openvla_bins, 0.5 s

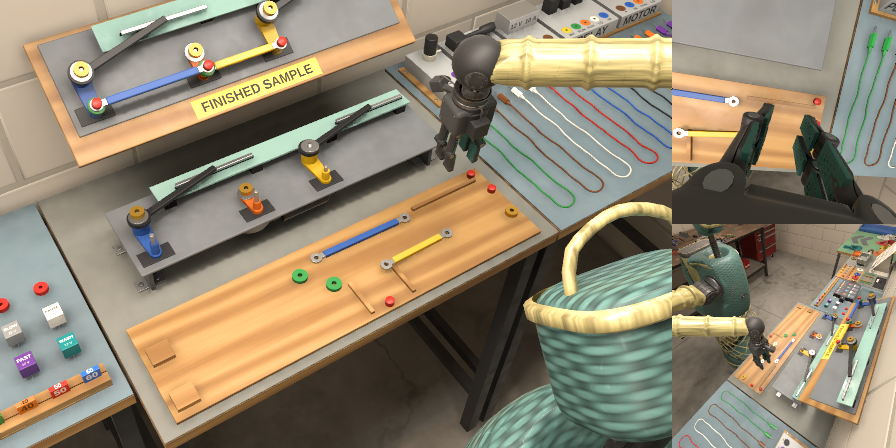R 225 -135 1424, -2 54 84, 91 -35 24, 38. Camera 1120, 3 -66 -75

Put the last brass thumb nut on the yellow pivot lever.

202 163 144 108 75 62 86
